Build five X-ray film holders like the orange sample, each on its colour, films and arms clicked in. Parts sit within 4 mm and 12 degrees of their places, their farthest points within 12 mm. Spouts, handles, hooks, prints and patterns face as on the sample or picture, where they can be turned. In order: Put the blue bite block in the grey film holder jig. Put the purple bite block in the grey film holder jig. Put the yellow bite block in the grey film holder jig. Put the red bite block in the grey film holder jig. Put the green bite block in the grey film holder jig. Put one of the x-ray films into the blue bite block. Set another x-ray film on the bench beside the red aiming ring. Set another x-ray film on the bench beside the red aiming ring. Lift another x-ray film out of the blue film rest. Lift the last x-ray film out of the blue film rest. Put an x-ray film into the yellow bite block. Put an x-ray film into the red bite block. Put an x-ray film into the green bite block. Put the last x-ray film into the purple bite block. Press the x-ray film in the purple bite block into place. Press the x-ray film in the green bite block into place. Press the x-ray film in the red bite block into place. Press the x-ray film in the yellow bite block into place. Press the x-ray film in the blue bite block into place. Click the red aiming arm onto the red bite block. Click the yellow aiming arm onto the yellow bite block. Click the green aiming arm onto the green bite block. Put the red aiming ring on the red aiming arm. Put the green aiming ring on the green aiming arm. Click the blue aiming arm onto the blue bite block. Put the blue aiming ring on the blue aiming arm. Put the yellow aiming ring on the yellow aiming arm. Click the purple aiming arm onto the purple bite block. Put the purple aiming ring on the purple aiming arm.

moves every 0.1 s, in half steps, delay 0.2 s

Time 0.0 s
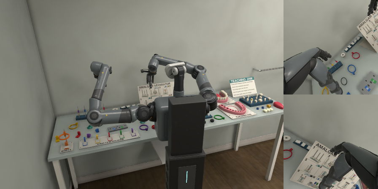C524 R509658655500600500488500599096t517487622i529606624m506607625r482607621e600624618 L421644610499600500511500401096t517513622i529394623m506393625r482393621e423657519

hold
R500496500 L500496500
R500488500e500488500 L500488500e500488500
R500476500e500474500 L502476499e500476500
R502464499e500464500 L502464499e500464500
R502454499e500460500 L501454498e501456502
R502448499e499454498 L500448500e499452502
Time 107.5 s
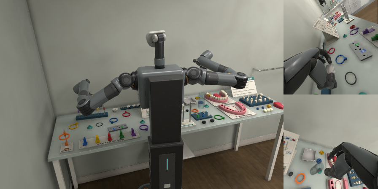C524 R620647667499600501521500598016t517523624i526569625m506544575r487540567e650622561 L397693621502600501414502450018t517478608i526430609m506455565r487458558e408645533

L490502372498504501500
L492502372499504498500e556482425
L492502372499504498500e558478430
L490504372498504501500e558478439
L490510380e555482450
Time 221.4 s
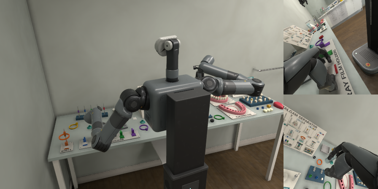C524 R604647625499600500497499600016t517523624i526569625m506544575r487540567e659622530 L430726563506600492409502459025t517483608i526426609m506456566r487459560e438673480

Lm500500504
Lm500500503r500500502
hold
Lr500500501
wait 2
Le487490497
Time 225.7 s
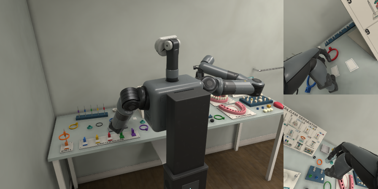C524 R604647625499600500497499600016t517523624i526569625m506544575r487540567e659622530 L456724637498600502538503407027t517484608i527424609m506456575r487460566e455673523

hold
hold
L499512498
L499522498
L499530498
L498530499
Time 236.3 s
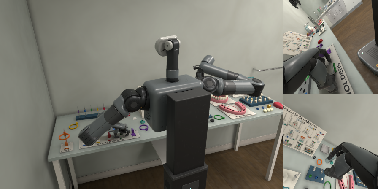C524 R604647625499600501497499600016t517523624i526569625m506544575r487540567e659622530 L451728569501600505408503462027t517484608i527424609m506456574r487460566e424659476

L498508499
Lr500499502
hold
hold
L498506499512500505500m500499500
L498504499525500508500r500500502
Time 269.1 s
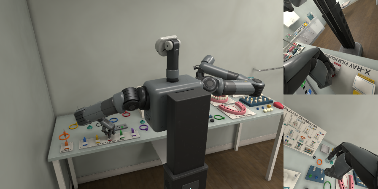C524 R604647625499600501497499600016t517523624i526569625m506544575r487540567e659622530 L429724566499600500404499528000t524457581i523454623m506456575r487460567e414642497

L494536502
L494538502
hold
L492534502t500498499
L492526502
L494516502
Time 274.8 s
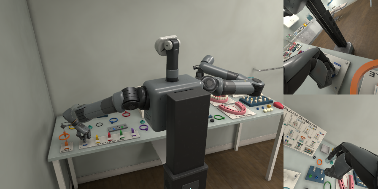C524 R604647625499600500497499600016t517523624i526569625m506544575r487540567e659622530 L386724553498600500404498528000t524457581i523453624m506456575r487460567e414640503

L498534501i500498501
L496536501
L496538501
hold
L494536502i500496502
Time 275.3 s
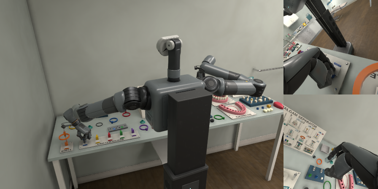C524 R606647624498600501497499600016t517523624i526569625m506544575r487540567e659622529 L387724553498600500404498528000t524457581i523455623m506456575r487460567e415640504

L494528500
L494518500i500495502
L496506499
L498492499i500496501
L500484500i500497501
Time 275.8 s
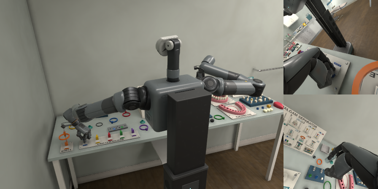C524 R605647625499600501497499600016t517523624i526569625m506544575r487540567e659622529 L386724553498600500404498528000t524457581i523453624m506456575r487460567e414640503

L502478499i500499500
L504482499i500502500
L502490499
L500498500i500502499
hold
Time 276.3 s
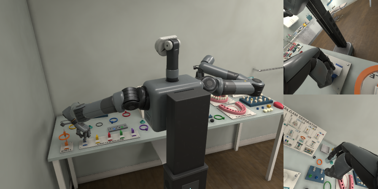C524 R604647625499600501497499600016t517523624i526569625m506544575r487540567e659622530 L386720553498600500404498528000t524456580i524451625m506456575r487460567e413638501

hold
Li500499500
hold
hold
hold
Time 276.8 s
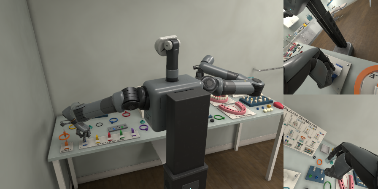C524 R604647625499600500497499600016t517523624i526569625m506544575r487540567e659622530 L386720553498600500404498528000t524456581i523453624m506456575r487460567e413638500

hold
Re496532507
Re488560518
Re483574521
Re477576523
Re470578527
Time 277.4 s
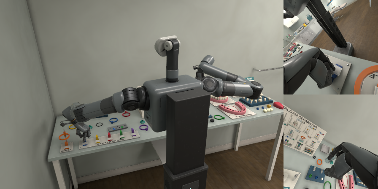C524 R604647625499600501497499600016t517523624i526569625m506544575r487540567e658628531 L386720553498600500404498528000t524456581i523453624m506456575r487460567e413638500

Re464576528
Re458574530
Re453572532
Re449566533
R498500501e465540522
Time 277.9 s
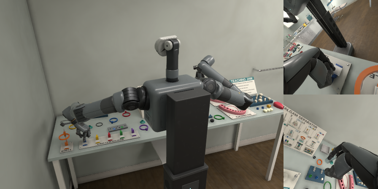C524 R604647625499600501497499600016t517523624i526569625m506544575r487540567e649649538 L386720553498600500404498528000t524456581i523453624m506456575r487460567e413638500

hold
hold
hold
hold
Rt500504500i500497500 L502480501500498500500
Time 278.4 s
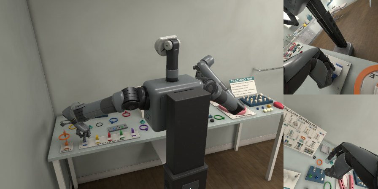C524 R604647625499600501497499600016t517523624i526569625m506544575r487540567e642658543 L386720553498600500404498528000t524456581i523453624m506456575r487460567e413638500

Rt500508498i499493498m500500499r500500499 L507460502500496500500
Rt500503500i500498500m500499500r500499500 L517442508500488500500
Rt500506499i499494499m500500499r500500499 L533432514500478500500e485454461
Rt501514496i499487496m500500497r500500497 L549422522500464500500
Rt500501500i500499500m500501500r500501500 L562418529499456498500
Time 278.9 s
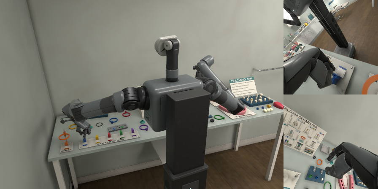C524 R604647625499600501497499600009t517529623i525564624m506544575r487540566e642658543 L388712555498600500403498524000t524457581i523453624m506456575r487460567e411634496

Rt500494501i501506501m500500501r500500501 L571416532499450498500
L576416535499446498500
L578414537499444498500
Ri500501501 L578414537499446498500
L574420536499448498500
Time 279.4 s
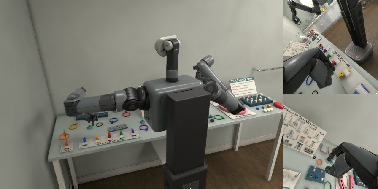C524 R604647625499600500497499600009t517529623i525565624m506544574r487540566e642658543 L405690562497600500402497483000t524457581i523453624m506456575r487460567e408618483

L567426533502452499500
L552444525502462499500
L533462516501476498500
L520476511501484498500
L513484509502490499500
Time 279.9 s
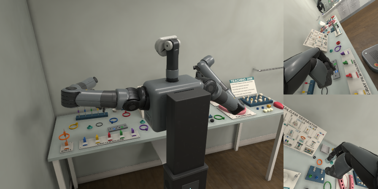C524 R604647625499600501497499600011t517527623i525566625m506544575r487540566e642658543 L423670571497600499419497442000t524457581i523453624m506456575r487460567e411602475

L507492504500494500500
L505496503
L502498501500498500500
hold
hold
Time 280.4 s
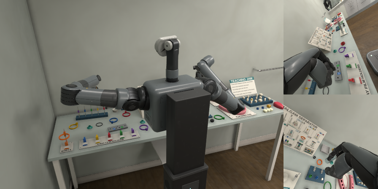C524 R604647625499600501497499600011t517527623i525566625m506544575r487540566e642658543 L427666573498600499424498435000t524457581i523453624m506456575r487460567e411599474

hold
hold
B503500503
B512500514
B524501530
L493504506 B535501545
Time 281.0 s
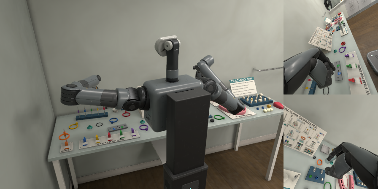C524 R603647626499600501497499600011t517527623i525566625m506544575r487540566e642658544 L427666573498600500425498434000t524457581i523453624m506456575r487460567e411599474

R489504511 L489506507 B545502555
B553503562
B557503569
B557504570
R498498499500498500500 B555503568
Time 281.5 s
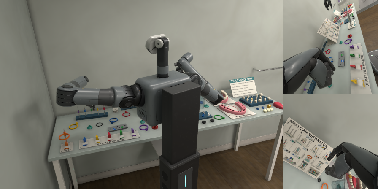C524 R564647657498600500477499597011t517527623i525566625m506544575r487540566e622658579 L402666570498600499440498420000t524457581i523453624m506456575r487460567e407599470

R499498496 B550503562
B543502551
B533502541
B522501525
R509496495 L507496496 B509500510
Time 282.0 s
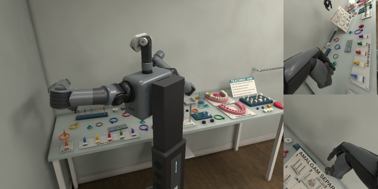C524 R511647683499600500454500589011t517527623i525566625m506544575r487540566e584658622 L374667560499600499460498408000t524457581i523453624m506456575r487460567e403599463

R513496494 L508496498
R512498497501502502500
L506496498
hold
hold
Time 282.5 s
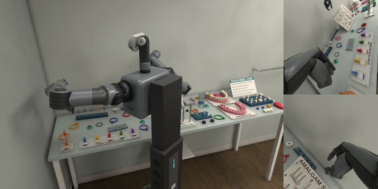C524 R506647685498600500452499588011t517527623i525566625m506544575r487540566e576658629 L372666558499600499463498407000t524457581i523453624m506456575r487460567e402599463

L496502501
hold
hold
hold
R471512493500492500500
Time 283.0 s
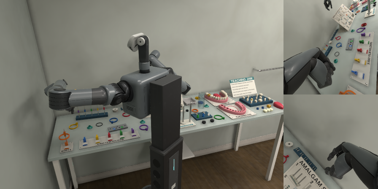C524 R505647685498600500452499588011t517527623i525566625m506544575r487540566e576659629 L371666558499600499463498407000t524457581i523453624m506456575r487460567e402599463

R439526488498484501500
R414538482497478503500
R398546476497474503500
R389550472497472503500
R385550473497470505500
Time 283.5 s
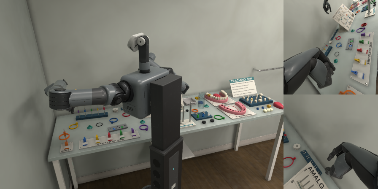C524 R490653682498600498441501581011t517527623i525566625m506544575r487540566e573658631 L371666558499600499463498407000t524457581i523453624m506456575r487460567e402599462

R381552472497468505500
R381552472497468505500
R381552472497468505500
R381552472495468505500
R381552472495470504500
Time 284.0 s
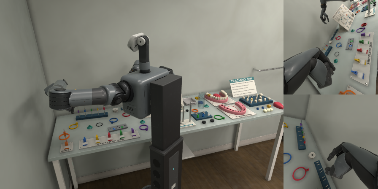C524 R459667675497600494420501561011t517527623i525566625m506544575r487540566e560659640 L371666558499600499463498407000t524457581i523453624m506456575r487460567e402599462

R381552472497470503500
R381552472497468503500
R382552472497468503500
R389552472497472505500
R400550475497474505500
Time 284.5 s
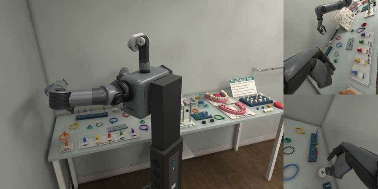C524 R426682667498599489406502535011t517527623i525566625m506544575r487540566e536661645 L371666558499600499463498407000t524457581i523453624m506456575r487460567e402599462

R427540483497482503500
R456528489499490502500
R476518494499494502500
R487512497501496502500
R491506498501496502500
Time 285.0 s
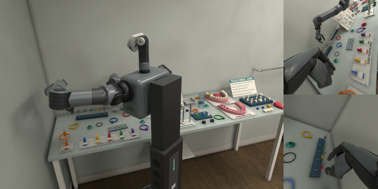C524 R406693663499599486402502518011t517527623i525566625m506544575r487540566e517660644 L371666558499600499463498407000t524457581i523453624m506456575r487460567e402599462

R493504498
hold
hold
R502500499
hold
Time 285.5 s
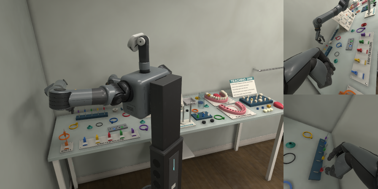C524 R404694662499599486401501516011t517527623i525566625m506544575r487540566e515660643 L371666558499600499463498407000t524457581i523453624m506456575r487460567e402599462

hold
hold
R502514499
R501530498
R501544498498502499500
R502548499
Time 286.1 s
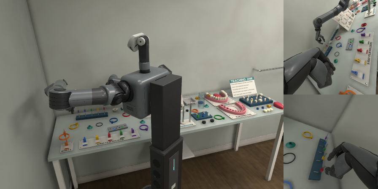C524 R405695662499599486401501516011t517527623i525566625m506544575r487540566e515661643 L371666558499600499463498407000t524457581i523453624m506456575r487460567e402599462

R502548499500500500500
R500544500
R500534500
R500522500
R500510500
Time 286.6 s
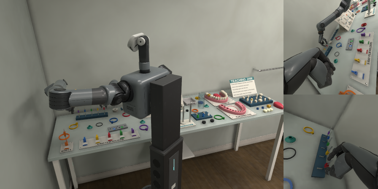C524 R405707662499599485401502516011t517527623i525566625m506544575r487540566e515664640 L371666558499600499463498407000t524457581i523453624m506456575r487460567e402599462

hold
hold
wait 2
Rt500505500i500494500
hold
Ri500494499
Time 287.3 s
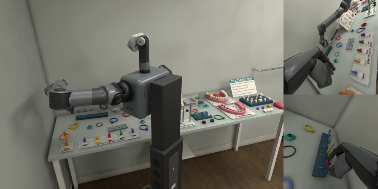C524 R405711662499599485401502516011t517527623i525566625m506544575r487540566e515664640 L371666558499600499463498407000t524457581i523453624m506456575r487460567e402599462

Rt500504500i500493499
Rt500503500
Rt500504500i500496500
Rt500503499i500497499
Rt501512496i499489495m500500498r500500498
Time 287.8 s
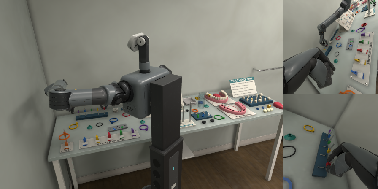C524 R405710662499599485401502516001t517532624i524557625m506544575r487540566e515664640 L371666558499600499463498407000t524457581i523453624m506456575r487460567e402599462

Rt502520492i498480490m500500497r500500497
Rt503523491i498479489
Ri498479489m500500497r500500497
Rt505522492m500500497r500500497
R502500499m500500497
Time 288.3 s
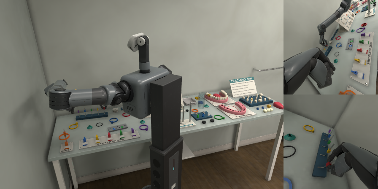C524 R405711662499599485401502516000t515535623i524555624m506544572r487540564e515664640 L371666558499600499463498407000t524457581i523453624m506456575r487460567e402599462

Rt506522492m500500497r500500497
hold
Rm500500497r500501497
hold
R502500501m500500497r500501498
hold
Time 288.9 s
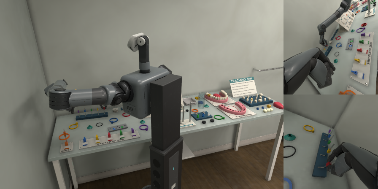C524 R405710662499599485401501516000t515536623i524555624m506544567r487540559e515664640 L371666558499600499463498407000t524457581i523453624m506456575r487460567e402599462

hold
Rt506522491m500501499r500501499
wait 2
R502494499
R502488499
R499480498
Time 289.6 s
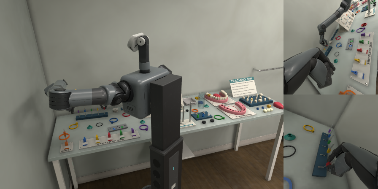C524 R405711662499599485401502516000t515536623i524555624m506545564r486542556e515664640 L371666558499600499463498407000t524457581i523453624m506456575r487460567e402599462

R498472492
R496470476
R494472454501500498500t507521491
R490478424501500496500
R487484400501498496500
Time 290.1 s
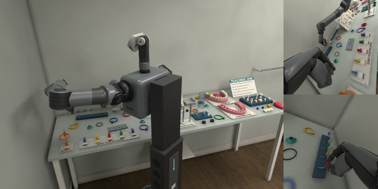C524 R405705660499599485401501516000t514536623i524555624m506545564r486542556e515664640 L371666558499600499463498407000t524457581i523453624m506456575r487460567e402599462

R494492388503498495500
R507496382503500495500t508521492
R524496382501500496500
R538496382
R549498385501500498500
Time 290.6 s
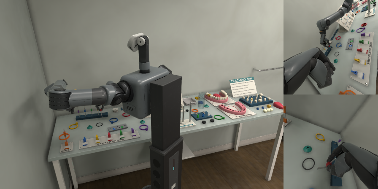C524 R403701633503599487401505516000t515536622i524555624m506545564r486542556e515669634 L371666558499600499463498407000t524457581i523453624m506456575r487460567e402599462

R554498386
R556498385501498496500
R556500387
R553500392
R549498399499500496500
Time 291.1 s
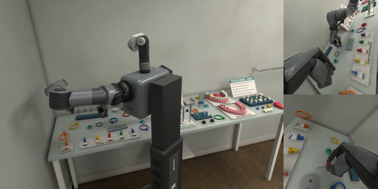C524 R416701601505599488402507516000t516535623i524555624m506545564r486542556e522677625 L371666558499600499463498407000t524457581i523453624m506456575r487460567e402599462

R537498424
R526500449
R514502469
R509500479
R507500488
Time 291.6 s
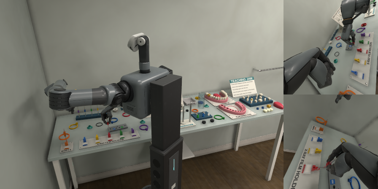C524 R428700578507599488402509516000t516535623i524555624m506545564r486542556e525682616 L371666558499600499463498407000t524457581i523453624m506456575r487460567e402599462

R504500493t508522491i498478489
hold
hold
R500500500502500499500
hold
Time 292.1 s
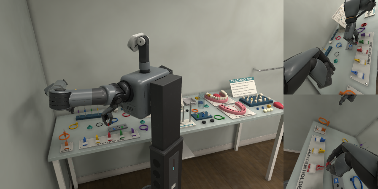C524 R429700575507599488402509516000t516535623i524555624m506545564r486542556e526682615 L371666558499600499463498407000t524457581i523453624m506456575r487460567e402599462

hold
R499502504499500504500
R498506507498500509500
R496506507498500509500
R495506505498500507500
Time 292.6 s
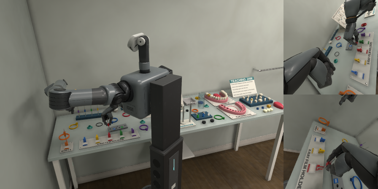C524 R429701575506599489402508516000t517535623i524555624m506545564r486542556e526682615 L371666558499600499463498407000t524457581i523453624m506456575r487460567e402599462

R497504505499500504500
R499502502499500504500
hold
R500500500500500500500
hold
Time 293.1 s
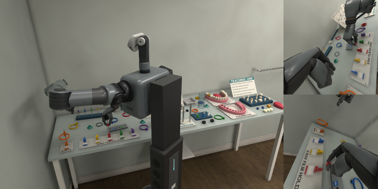C524 R428702576500599487401502516000t517535623i524555624m506545564r486542556e529682616 L371666558499600499463498407000t524457581i523453624m506456575r487460567e402599462

hold
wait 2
R502502499501496502500
R502506499501492504500
R502508499499494504500
R500508500499496502500
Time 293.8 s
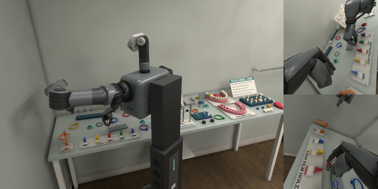C524 R428702576500599487401502515000t517535623i524555624m506545564r486542556e530682616 L371666558499600499463498407000t524457581i523453624m506456575r487460567e402599462

R500508500
R500506500
hold
R500500500
hold
